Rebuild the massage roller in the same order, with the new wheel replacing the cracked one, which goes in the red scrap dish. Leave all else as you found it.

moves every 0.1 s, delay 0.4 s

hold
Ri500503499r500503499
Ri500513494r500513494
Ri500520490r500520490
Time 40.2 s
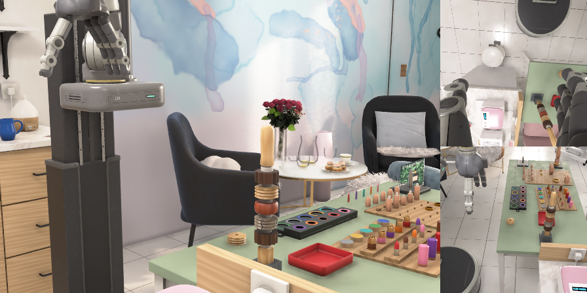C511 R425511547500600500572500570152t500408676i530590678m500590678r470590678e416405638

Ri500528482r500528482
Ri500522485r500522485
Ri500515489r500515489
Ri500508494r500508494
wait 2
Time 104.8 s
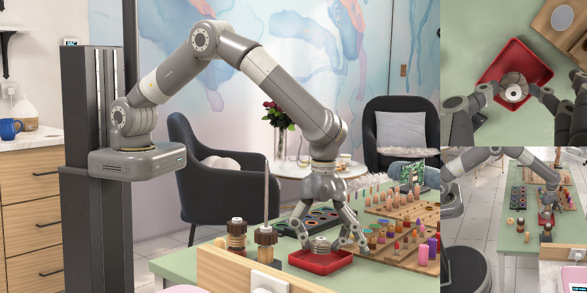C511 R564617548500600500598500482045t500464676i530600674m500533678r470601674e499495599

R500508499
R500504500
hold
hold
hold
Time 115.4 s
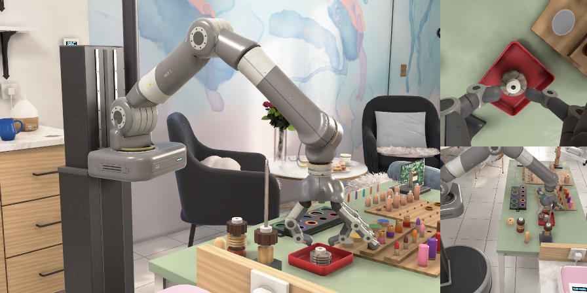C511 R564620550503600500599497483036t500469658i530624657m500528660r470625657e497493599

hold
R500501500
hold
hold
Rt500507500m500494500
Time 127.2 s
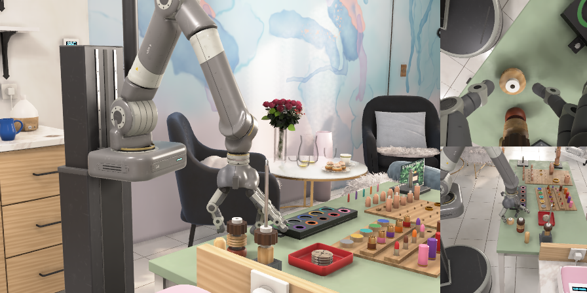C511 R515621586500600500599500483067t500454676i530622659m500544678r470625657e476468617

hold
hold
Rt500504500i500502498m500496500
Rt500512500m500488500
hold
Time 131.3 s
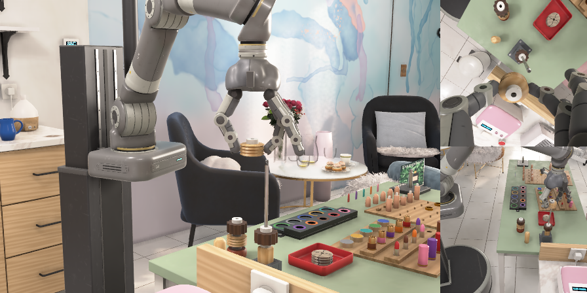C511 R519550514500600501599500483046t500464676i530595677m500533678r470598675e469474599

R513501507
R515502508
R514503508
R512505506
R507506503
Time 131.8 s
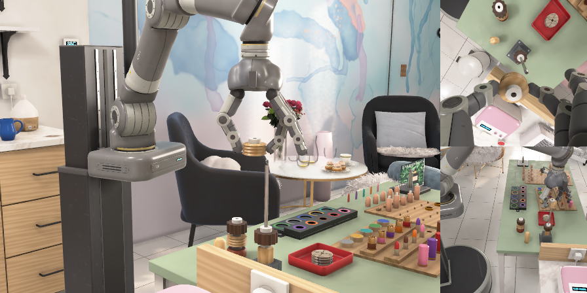C511 R521551516500600500599500483046t500464676i530595677m500533678r470598675e470474600

R502507501
R499507501
R499506500
R500504500
hold
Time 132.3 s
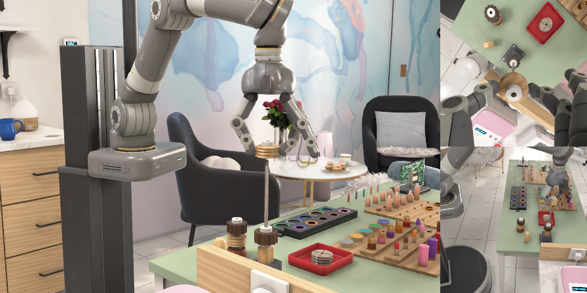C511 R527553519500600500599500483046t500464676i530595677m500533678r470598675e472475600

hold
hold
R499500500
R499502500
R500503500
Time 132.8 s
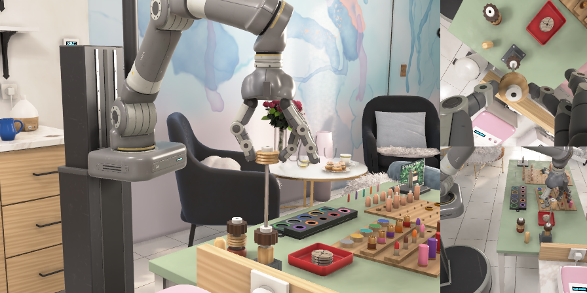C511 R527555519500600500599500483046t500464676i530595677m500533678r470598675e472475600

R500504500
R500505500
R500504500
R500502500
hold
hold
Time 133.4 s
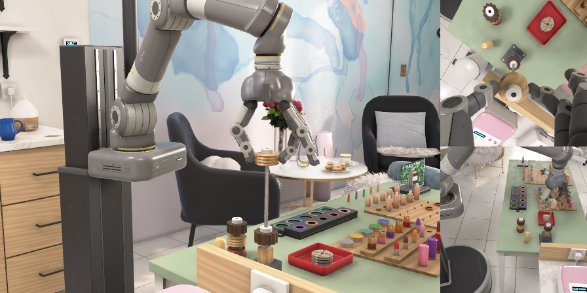C511 R527557519500600500599500483046t500464676i530595677m500533678r470598675e472475600

R499501500
R499504501
R499507501
R500509500
R501510500
R501511500
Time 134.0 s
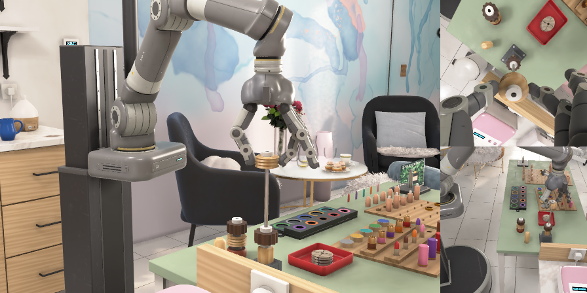C511 R527558519500600500599500483046t500464676i530595677m500533678r470598675e472475600

R501514500498500500500
R500517500496500500500
R500519502491500501500
R500520503486500502500
R501522504483500503500
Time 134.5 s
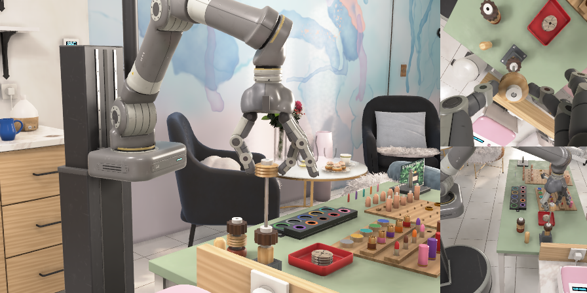C511 R527564519500600500599500483046t500464676i530595677m500533678r470598675e473476599

R500523503482500503500
R500524503482500503500
R501524503482500503500
R501521503484500502500
R501518503487499502500
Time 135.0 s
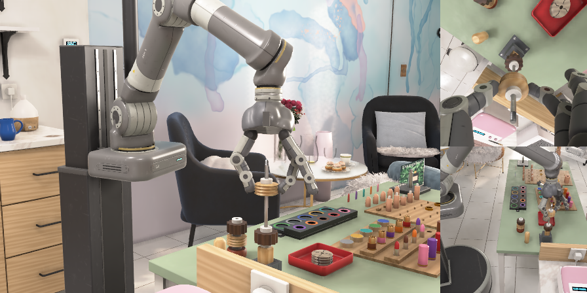C511 R527574519497598482599500483046t500464676i530595677m500533678r470598675e474472606

R500515502492499501500
R500513501496500500500
R500511500498500500500
R500509500
hold
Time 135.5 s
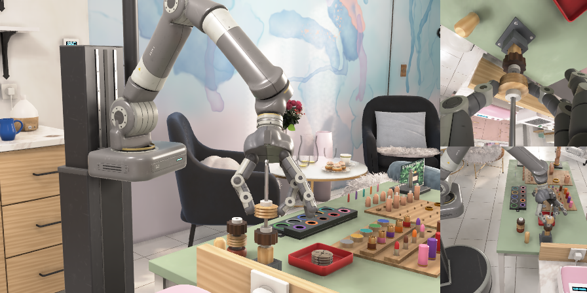C511 R527586520492588454599500483045t500464676i530595677m500533678r470598675e481471616

R500501500
hold
hold
Rt500505499m500493499r500499500
Rt500502500m500498500
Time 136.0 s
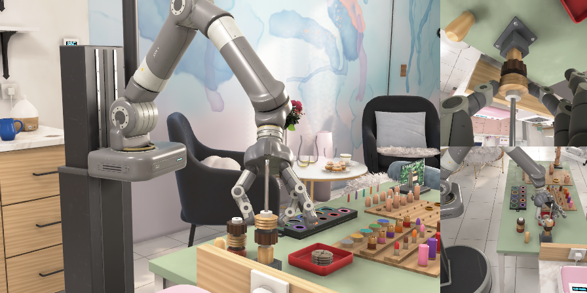C511 R527592520492586450599499483045t500464676i530595677m500533678r470598675e485472617

Rt500499500m500501500r500501500
Rt500498500m500502500r500501500
Rt500496500m500503500
Rt500495500m500504500
Rt500490500i500515492m500510500r500513492
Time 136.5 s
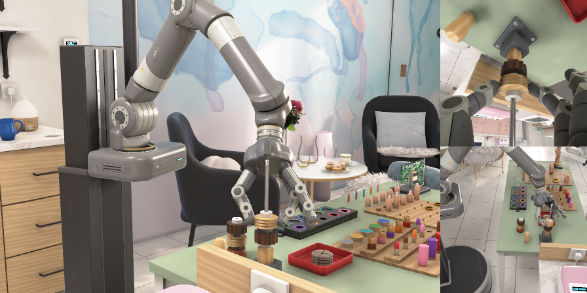C511 R527592520492586450599499483046t500464676i530595677m500533678r470597676e485472617

Ri500519489r500519488
Ri500519489r500520487
Ri500516489r500514489
Ri500512491r500509492
Ri500508493m500501500r500505495
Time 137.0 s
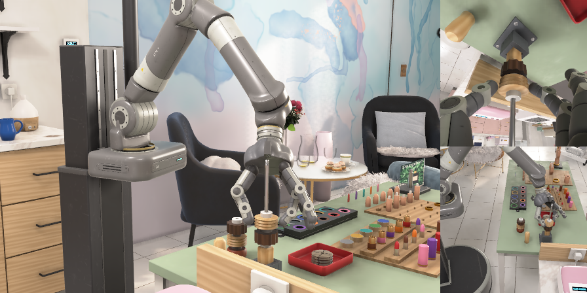C511 R527592520492587450599499483056t500459676i530597676m500538678r470600675e485472617

R500499501r500505496
R500494503
R501487507i500504496
R501481511502498500500r500504496
R500479514505495500500
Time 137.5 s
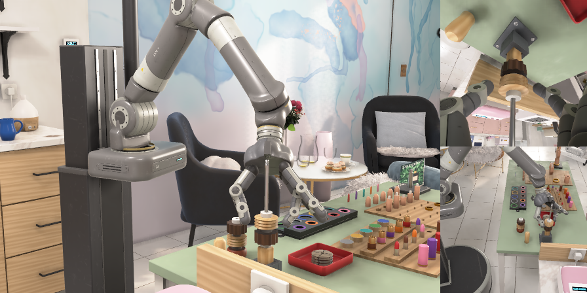C511 R527592520492586450599499483069t500453676i530622659m500545678r470618663e485472617

R495482521509491499500r500503497
R490487531512489499500i500503497r500505496
R485495537513488500500r500503497
R483502541514487501500r500503497
R481508542514487501500
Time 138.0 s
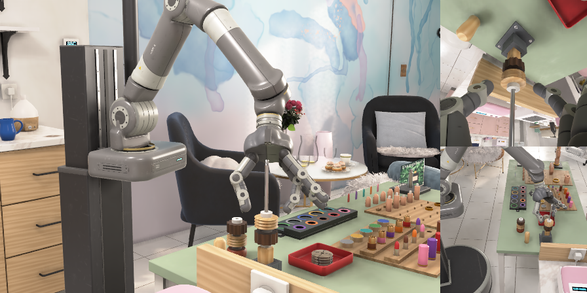C511 R528584525494588453599500487069t500453676i530621660m500545678r470622660e479468620

R480511542514487502500i500503497
R482515539515487503500
R485520533514487503500
R489525522512489503500i500503497
R493527512511491503500
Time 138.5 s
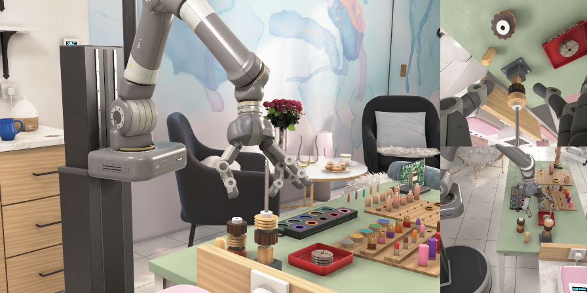C511 R519583548503597476599500513069t500453676i530620661m500545678r470625657e461460625

R498524504507494503500i500503497
R500518500i500503497
R500509501501500500500i500503497
hold
Ri500505496
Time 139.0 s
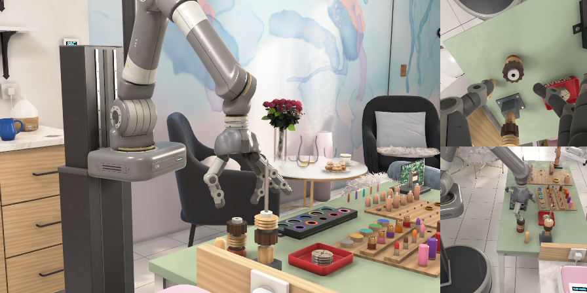C511 R514595561501600498594500534069t500453676i530618663m500545678r470625657e463463618

hold
R500501500
R500506500i500505496
R500512500i500505496
R500522500
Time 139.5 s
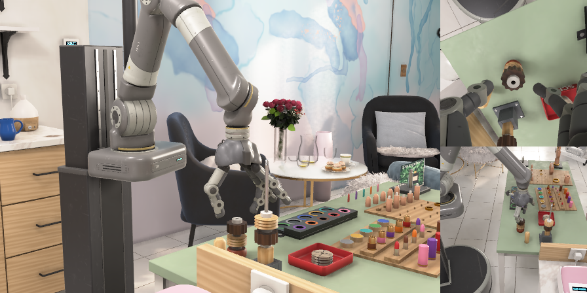C511 R514599561500600500594500534069t500453676i530616664m500545678r470625657e464464616

R500530500
R499535500
R500535500
R500531500
R500525500
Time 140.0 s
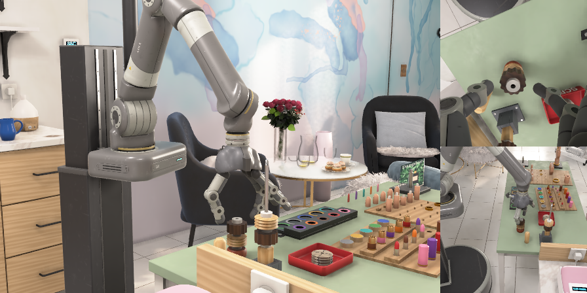C511 R514606561500600500594500534069t500453676i530624658m500545678r470625657e468467611

R500519500
R500513500
R500506500
hold
hold
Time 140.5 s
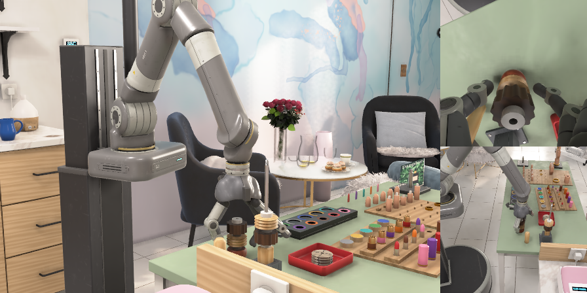C511 R514622561500600500594500534069t500453676i530625657m500545678r470625657e474473604

R500500500t500508500m500492500
Rt500512500m500488500
Rt500512500m500488500
Rt500512500m500488500
Rt500502500m500497500
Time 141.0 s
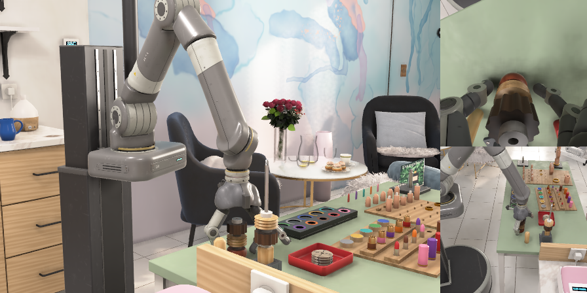C511 R514625561500600500594500534069t500453676i530625657m500545678r470625657e475475602

Rt500505499i500496503m500492498r500496503
Rt500510497i500493506m500483495r500493506
Rt500514496i500493506m500478493r500493506
R500497500i500492506r500492506
R500491500500499501500t500516496i500492506m500477493r500492506
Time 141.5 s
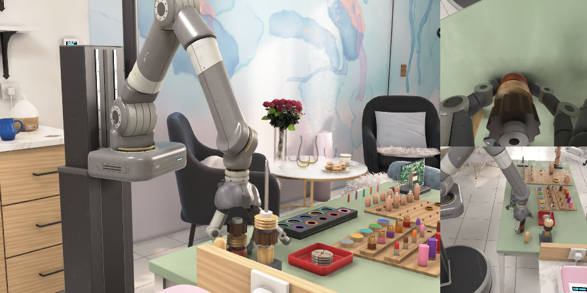C511 R514625561500600500594500534047t500464676i530625657m500534679r470625657e475475602

R500482500t500515496i500492506r500492506
R501471499500500500500i500492505r500492505
R502461496i500492505r500492505
R504455492i500492505r500492505
R507454488i500492505r500492505
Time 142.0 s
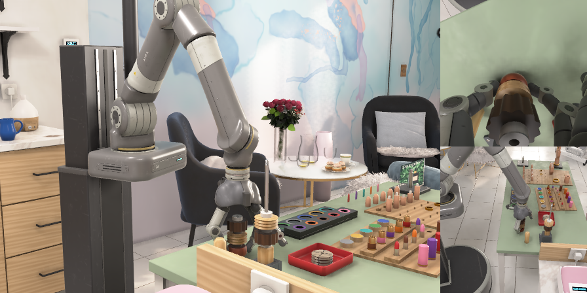C511 R514623561499600500594501535044t500465676i530613666m500532678r470614666e475474603

R509454485i500493504r500492504
R511455483
R512456481r500496502
R512457479r500496502
R513457478
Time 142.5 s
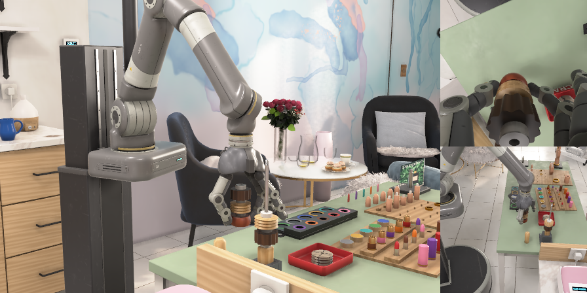C511 R516600557500600500594500535044t500465676i530602674m500532678r470602673e467466612

R513458478
R514459477
R514459476
R514460475
R515462473
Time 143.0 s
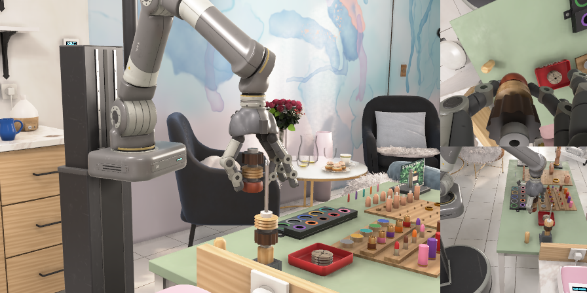C511 R522576546500600500594500535044t500465676i530599675m500532678r470595676e465464614

R516465470
R516475467
R515488467
R512499472
R507504480
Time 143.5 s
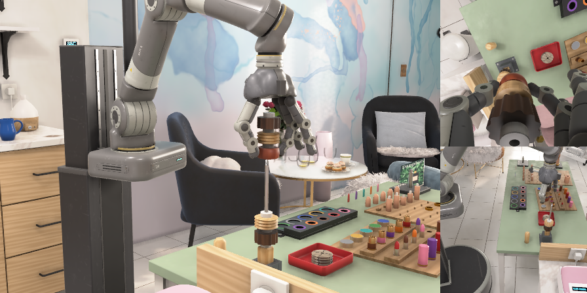C511 R530554532500600500594500535044t500465676i530599675m500532678r470595677e468468609

R503504489
hold
hold
hold
R496500501
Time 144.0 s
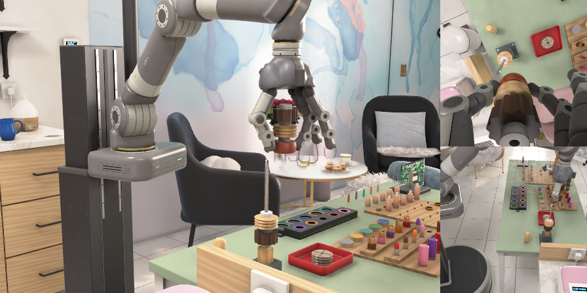C511 R536550517499600500594500535044t500465676i530599675m500532678r470595677e476480596

R491501502
R485501503
R483501504
R485503503
R488505503
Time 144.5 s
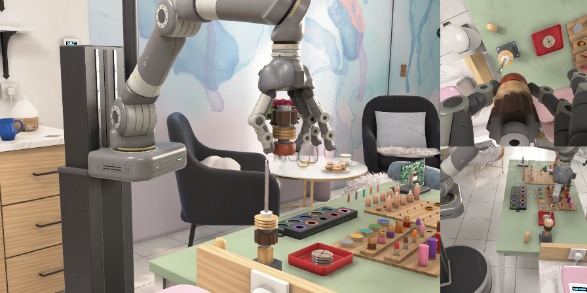C511 R535550517500600500594500535044t500465676i530599675m500532678r470595677e476480596

R493506502
R498507500
R500507500
R500506500
hold
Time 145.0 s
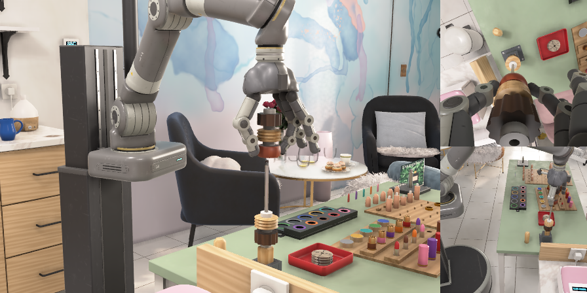C511 R527553519500600500594500535044t500465676i530599675m500532678r470595677e471475600

hold
R500500500
hold
hold
R500501501
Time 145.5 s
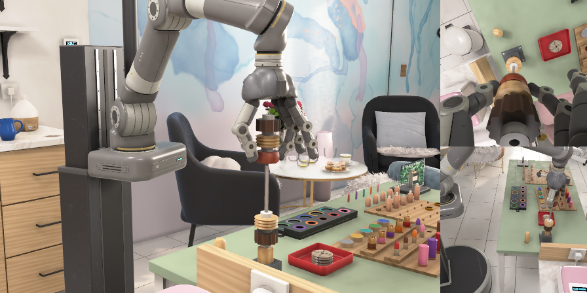C511 R527555519500600500594500535044t500465676i530599675m500532678r470595677e471475599

R500502501
R500503500
R500504500
R500505500
R500504500
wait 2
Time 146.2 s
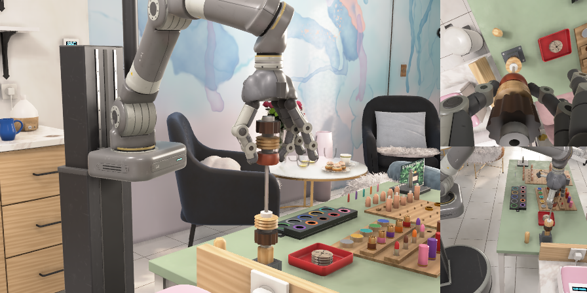C511 R527557519500600500594500535044t500465676i530599675m500532678r470595677e471475599

hold
R500503500500500499500
R500507500
R499509500
R500509500
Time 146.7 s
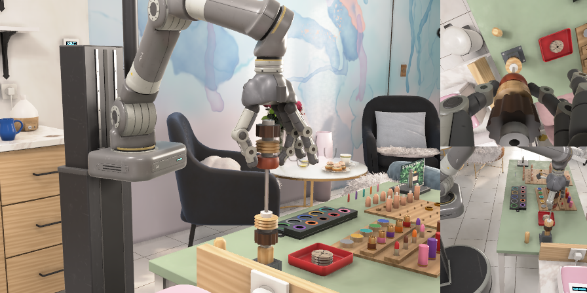C511 R527558519500600500594500535044t500465676i530599675m500532678r470595677e471475599

R500509500500500499500
R500510501
R500510500
R500509500
R500510500
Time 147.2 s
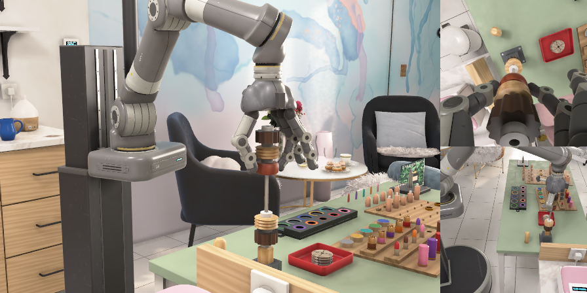C511 R527562519501600500594500535044t500465676i530599675m500532678r470595677e471475598

R500510500
R500509500
R500509500
R499510500
R499510500
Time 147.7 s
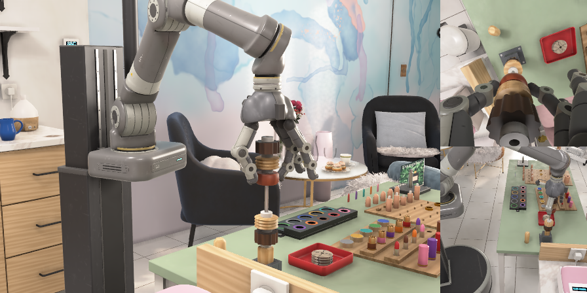C511 R527568519501600500594499535044t500465676i530599675m500532678r470595677e471476598

R500509500
R500507500
R500504500
hold
hold
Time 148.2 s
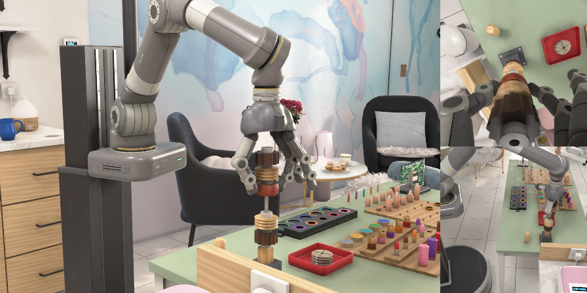C511 R527574519501600500594499535044t500465676i530599675m500532678r470595677e472477596

R500503500
R500506500
R500508500
R500509501
R500509501
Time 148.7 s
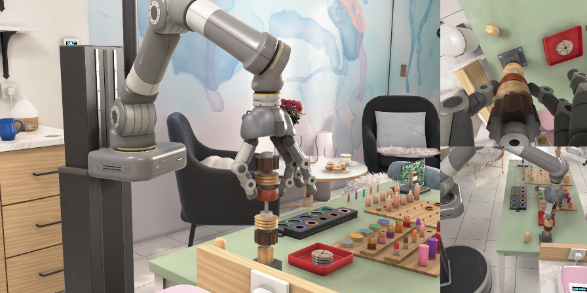C511 R527575519501600500594499535044t500465676i530599675m500532678r470595677e472478596

R500509500
R500508499
R500507500
hold
hold
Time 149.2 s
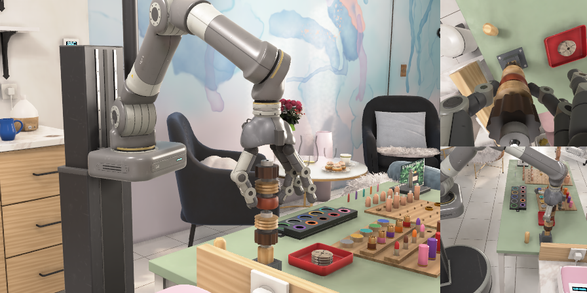C511 R527581519501600500594499535044t500465676i530599675m500532678r470595677e473479595

hold
R500500500t500511497i500499500m500482495
Rt500504499m500494499
Rt500499500i500501500m500501500
Rt500498500i500501500m500502500
Rt500497500m500503500
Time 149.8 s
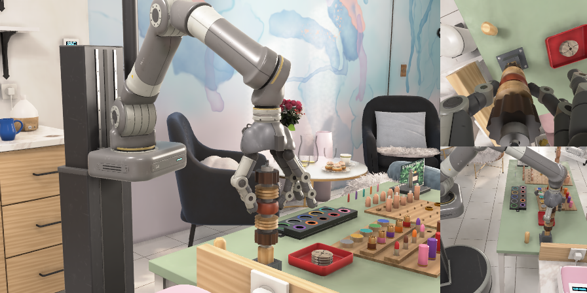C511 R527583519501600500594499535044t500465676i530599675m500532678r470595677e473479594

Rt500496500m500503500
Rt500488500i500512492m500511500r500515492
Rt500490500i500519488m500510500r500519489
Ri500520487r500519489
Ri500515489m500503500r500516489
Rr500512490
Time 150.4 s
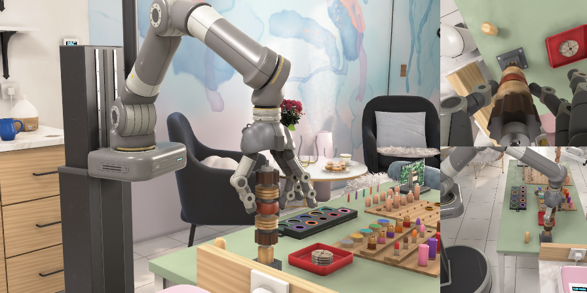C511 R527583519501600500594499535052t500461676i530599675m500537678r470595676e473479594

R499494500i500505496r500508493
R499487500i500503497r500505495
R500477500500498500500
R500469500500495500500
R497461502500491501500i500501499
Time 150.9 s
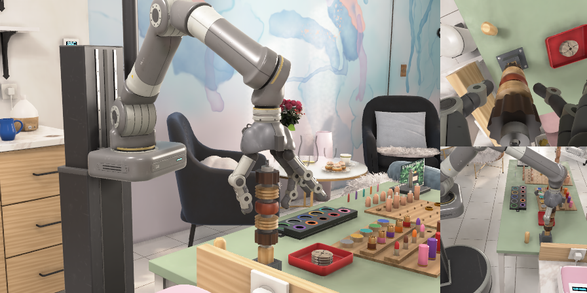C511 R527583519501600500594499535069t500453676i530622660m500545678r470620661e473479594

R492458506500488501500
R485464511500487500500
R476477517500486500500
R469494522500487501500
R465510524501488501500
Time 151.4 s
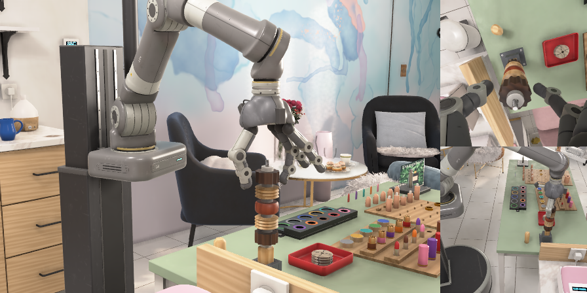C511 R526567519501600500590499544070t500452676i530624657m500545678r470624657e471476598

R468525523501488501500
R472535519500487500500
R480542514500487500500
R486545510500488501500
R492548505500489501500
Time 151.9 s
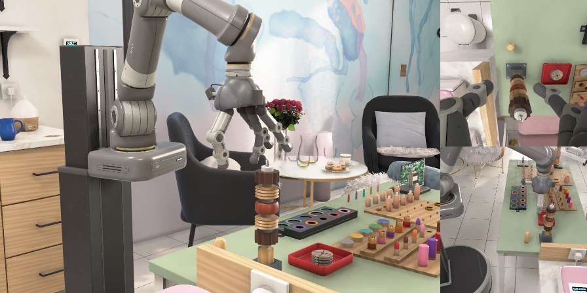C511 R511562530501600500576500565070t500452676i530624657m500545678r470624657e460466609

R496549503500489500500
R498544501500490500500
R499537500500492500500
R500527500
R500517500500499500500
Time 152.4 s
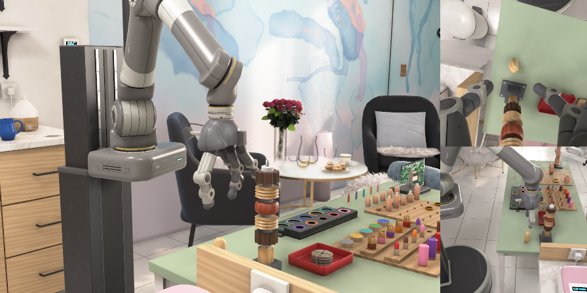C511 R503587536500600500558500581070t500452676i530624657m500545678r470624657e457465609

R500507500
hold
hold
hold
R500500500
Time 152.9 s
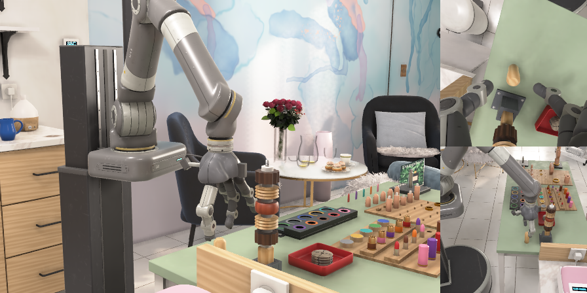C511 R502603536500600500550500587070t500452676i530624657m500545678r470624657e460471600

R500502500t500508500m500492500
R500506501t500504500m500494499r500500501
R500511501t500517497i500495504m500474494r500497503
R500515500t500505500i500501500m500495500r500500501
R500517500t500504500m500497501
R500517500t500505500i500501499m500494500r500501500
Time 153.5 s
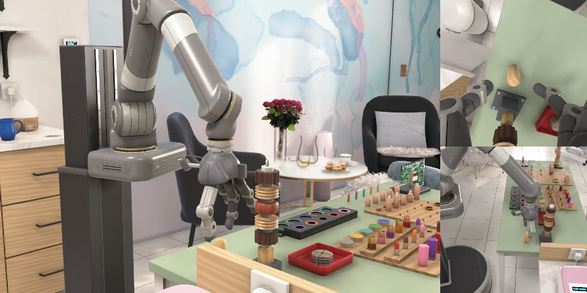C511 R502603536500600500550500587068t500453676i530624657m500544678r470624657e460471600

R500515500499499499500t500519496i500495505m500472491r500495504
R500512500t500503500i500501500m500495499r500499500
R499507500500500500500t500497501m500511503r500502498
R499504500t500493502m500518505r500505496
Rm500512503
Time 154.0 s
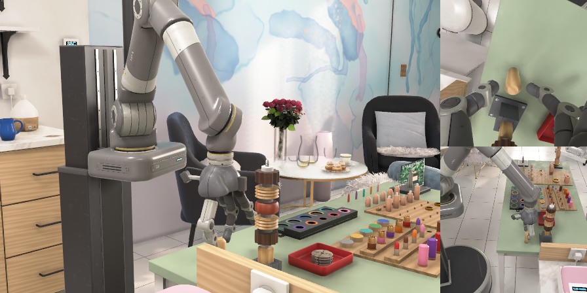C511 R502612537500600500550500587040t500464675i530624658m500528677r470625657e462474595

Rt500498501i500502498m500504501r500504496
hold
Rt500508500m500490499
Rt500512500i500502498m500487500
Rt500512500m500487500
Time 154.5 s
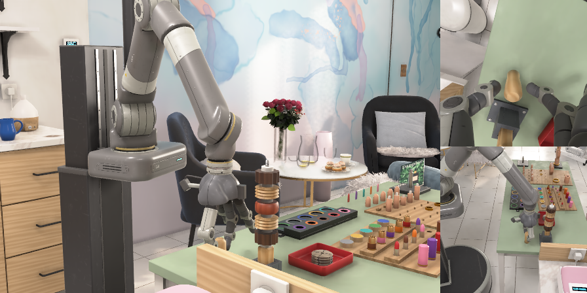C511 R502614536500600500550500587047t500465676i530623659m500535679r470623659e463475594

Rt500503499i500502498m500497499r500500501
Rt500506498i500499500m500491497r500496504
Rt500510497i500496503m500485494r500493506
Rt500512497i500493505m500482494r500491507
Ri500494505r500490508
